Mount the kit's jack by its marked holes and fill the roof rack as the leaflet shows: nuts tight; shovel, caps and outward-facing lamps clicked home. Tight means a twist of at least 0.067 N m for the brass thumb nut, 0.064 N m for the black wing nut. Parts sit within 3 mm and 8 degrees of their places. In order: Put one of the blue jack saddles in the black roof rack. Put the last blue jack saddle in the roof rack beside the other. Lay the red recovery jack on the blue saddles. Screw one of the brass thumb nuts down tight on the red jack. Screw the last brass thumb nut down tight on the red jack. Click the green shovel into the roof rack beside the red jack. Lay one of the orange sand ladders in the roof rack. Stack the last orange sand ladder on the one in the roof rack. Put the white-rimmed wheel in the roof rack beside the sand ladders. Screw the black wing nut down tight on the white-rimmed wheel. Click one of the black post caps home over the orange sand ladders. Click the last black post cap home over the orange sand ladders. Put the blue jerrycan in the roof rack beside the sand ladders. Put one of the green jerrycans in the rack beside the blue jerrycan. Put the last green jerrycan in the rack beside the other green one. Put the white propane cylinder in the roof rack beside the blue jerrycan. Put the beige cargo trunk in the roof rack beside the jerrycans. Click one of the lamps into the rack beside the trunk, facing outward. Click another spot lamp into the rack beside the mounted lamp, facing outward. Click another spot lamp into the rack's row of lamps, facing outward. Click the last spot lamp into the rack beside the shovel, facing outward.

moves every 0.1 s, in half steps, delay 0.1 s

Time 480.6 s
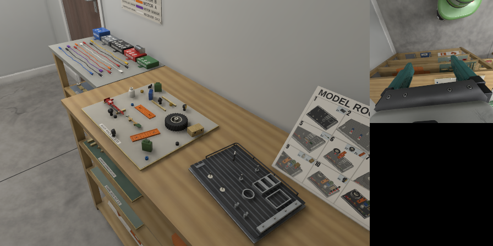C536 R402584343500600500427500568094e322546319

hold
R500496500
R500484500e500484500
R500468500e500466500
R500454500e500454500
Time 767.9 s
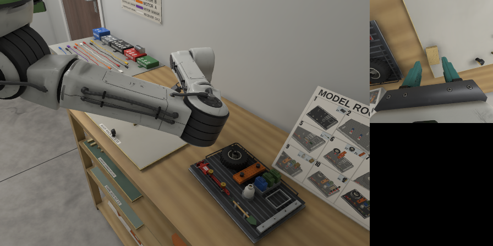C536 R512641447500600500445500583052e508578362

hold
hold
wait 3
R500512500
R500526500
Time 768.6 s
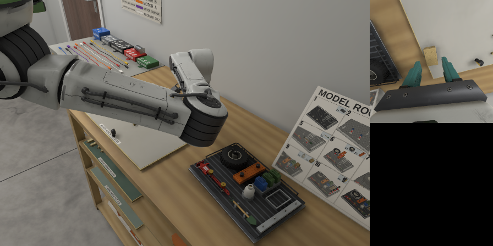C536 R512642448500600500444500583052e508578362

R498534499
R500534500
R500534500
R500532500
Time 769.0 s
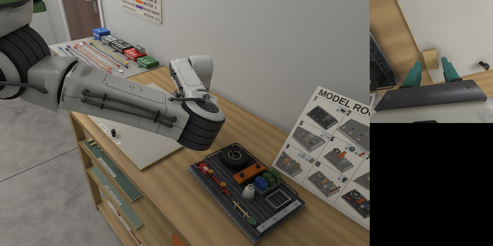C536 R512648448499600500444500583052e507582362

R498524499e499506502
R500514500500500500479
R500506500
R499504502
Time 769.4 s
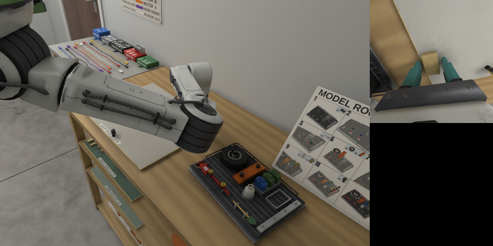C536 R512654448500600500444500583052e506584363

R500502500
hold
R498500499
hold
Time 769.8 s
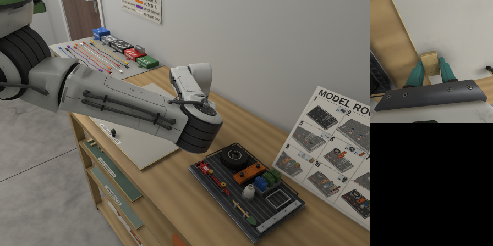C536 R512654448499600500444500583037e506584363

hold
R500500500500500500493
R500500500500500500504
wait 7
R500478500
R501454498
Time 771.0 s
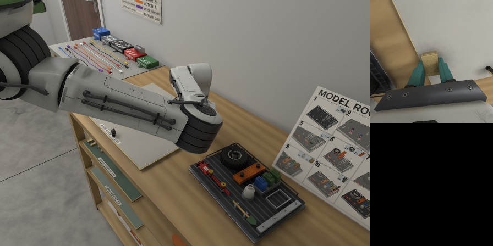C536 R512654448499600500444500583035e506584363

R503430497
R508420488e515458483
R529430458e513458458
R553452424500500503500e505468427
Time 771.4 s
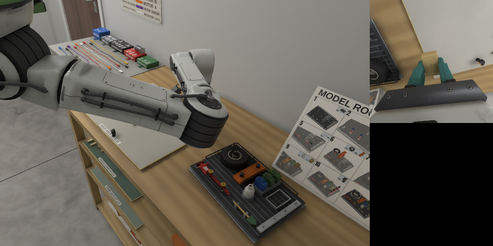C536 R513640446500600500444500583035e508578361

R569474403502500504500e497480412
R574486395502500504500e490486411
R575494390500500506500e486488416
R578496390502500504500e484490425
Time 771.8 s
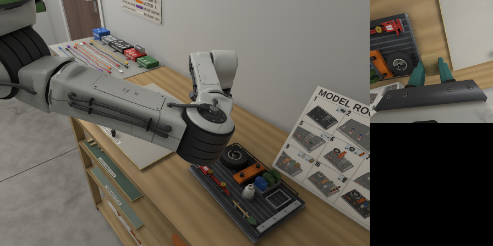C536 R528635426497600501444497583035e508573344

R578496390502500504500e483488432
R578494390502500504500e483484440
R578494390e485484450
R577494392500500503500e486486458
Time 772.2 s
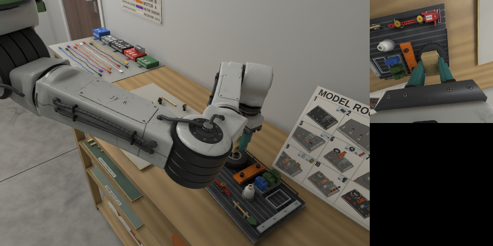C536 R545634403494600503444494583035e505571329

R577494392502500504500e491482468
R577496392502500504500
R574506395500500503500
R566520404500500503500
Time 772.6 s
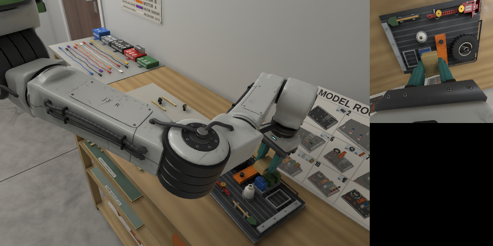C536 R562633381490599504444491583035e503567322

R543542436
R521560470e501522514
R505558494
R503542500
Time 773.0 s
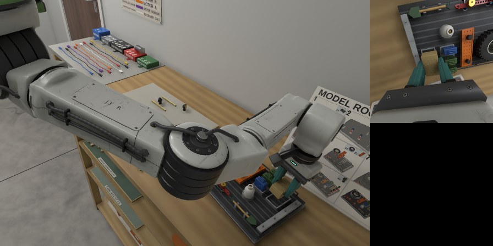C536 R570643369489599504445490583035e503570324

R499524502
hold
hold
hold
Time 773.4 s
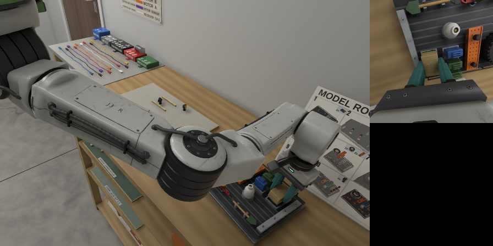C536 R570647369490599504445491583035e502573325

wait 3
R500502500
R502506501
R502508501499500502500
R502506501
R500504500
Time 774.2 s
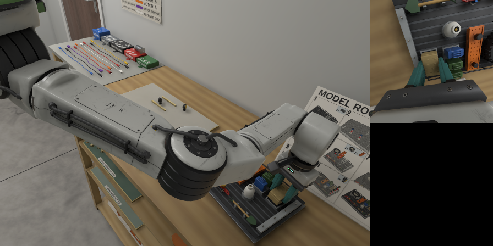C536 R570648369489599504445491583035e503574326

R503502500
R504502498500500497500
R503502500498500493500
R500502500496500489500
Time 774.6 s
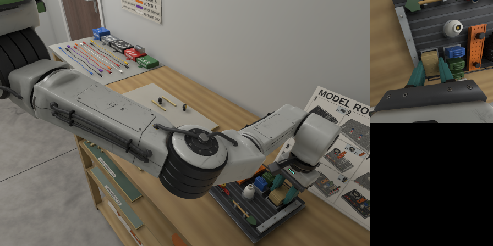C536 R571649369489599503445491583035e503574327

R500502500496500489500
R500504500496500489500
R499504502497500492500
R499506502
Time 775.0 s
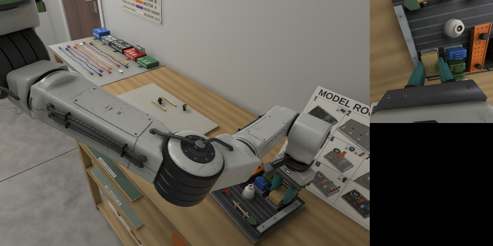C536 R571650369497600501444498583035e501575323

R499508502500500497500
R500508500
hold
hold
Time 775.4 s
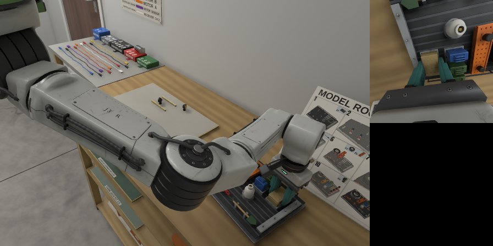C536 R570651370500600500444500583035e500576323

R500500500500500500510
R500500500500500500507
hold
hold
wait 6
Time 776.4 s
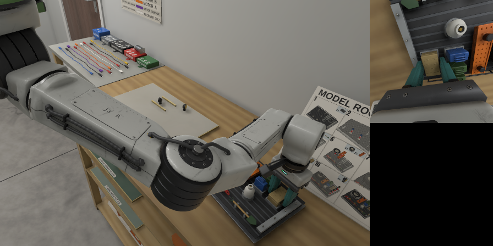C536 R570651369500600500444500583042e500576323

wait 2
R498478499
R499452502500500500496e505470488
R494430510500502500500e506460487
R483426528500506500500e506460490
